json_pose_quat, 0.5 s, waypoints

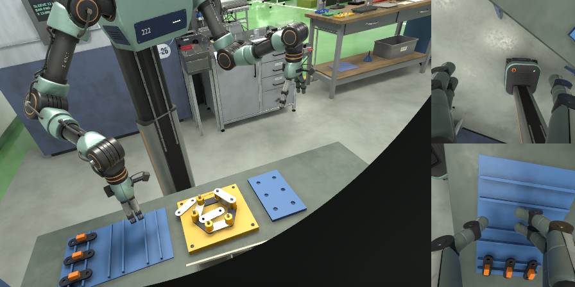R 337 -422 81, 0 0 -100, 94 -33 0, 36, tips 0 -30 145, 12 24 146, -12 24 146. L 497 260 210, 0 0 -100, 0 -100 0, 126, tips 0 75 145, 12 -74 147, -12 -74 147. Base. Camera 937 -578 680, -61 55 -58, 73 67 -14
{"right": {"position": [0.337, -0.422, 0.081], "rotation": [0.002, 0.815, 0.579, 0.000], "gripper": 0.036, "thumb": [0.000, -0.030, 0.145], "index": [0.012, 0.024, 0.146], "middle": [-0.012, 0.024, 0.146]}, "left": {"position": [0.497, 0.260, 0.210], "rotation": [0.000, 1.000, 0.000, -0.001], "gripper": 0.126, "thumb": [0.000, 0.075, 0.145], "index": [0.012, -0.074, 0.147], "middle": [-0.012, -0.074, 0.147]}, "base": [0.000, 0.000, 0.000]}

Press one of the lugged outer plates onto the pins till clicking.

{"right": {"position": [0.262, -0.532, 0.071], "rotation": [0.001, 0.860, 0.510, -0.001], "gripper": 0.025, "thumb": [0.000, -0.023, 0.145], "index": [0.012, 0.022, 0.146], "middle": [-0.012, 0.022, 0.146]}, "left": {"rotation": [-0.001, 1.000, 0.000, -0.001]}, "base": [0.000, 0.000, 0.001]}
